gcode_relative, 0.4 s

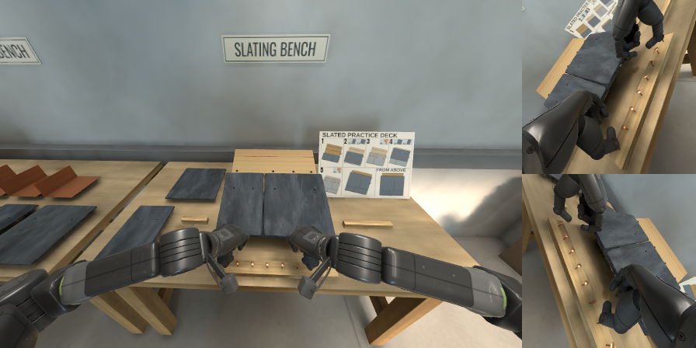R 426 -90 852, 16 -4 -99, 80 59 11, 10, tips 17 29 106, 17 65 108, 6 43 74, -10 40 66, -22 39 59. L 423 96 852, 16 3 -99, -82 57 -11, 11, tips 18 -29 107, 18 -65 108, 6 -44 74, -10 -40 66, -21 -39 59. Base. Head 3 28. Camera 138 5 1330, 83 5 -56, 5 -100 -1

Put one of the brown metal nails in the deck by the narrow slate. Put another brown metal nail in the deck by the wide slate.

T1 G91 G1 X-2.2 Y0.4 Z-25.5 A0.3 B-0.4 C-2.7 S10.1
T2 G91 G1 X-1.6 Y-0.2 Z-25.5 A0.0 B-0.1 C2.5 S10.6
T2 M100 (index) 0.0 1.1 0.1
